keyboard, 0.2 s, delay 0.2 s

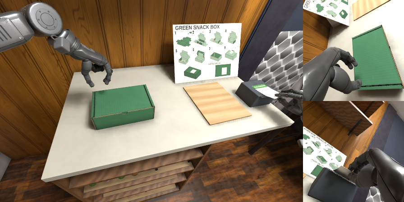R 561 356 423, -22 31 93, -7 -95 30, 0, tips 15 42 124, 24 52 125, 6 53 124, -10 43 56, -22 41 51. L -182 295 403, -7 100 -5, -81 -8 -58, 35, tips 15 -22 125, 23 -72 126, 6 -72 125, -10 -40 66, -21 -39 60. Base. Head -14 34. Camera 448, 3 69 72, 100 -4 0

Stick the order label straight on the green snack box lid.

R> a27 r24 s3
